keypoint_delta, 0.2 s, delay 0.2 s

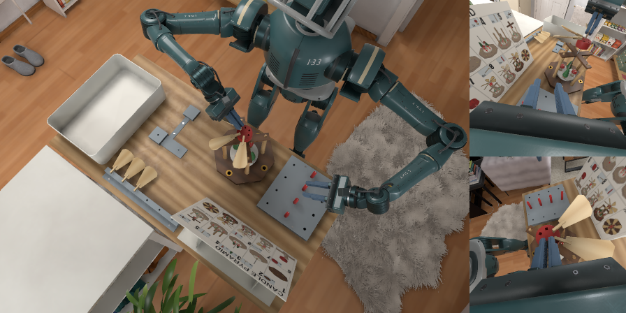R 8 987 489, 54 73 -41, -62 1 -79, 5. L 234 1009 268, -83 47 29, 33 -1 94, 29. Base. Camera 2078, 0 94 35, 100 1 0

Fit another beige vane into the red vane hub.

R495501493503500508512500513 L500500500 B500500500
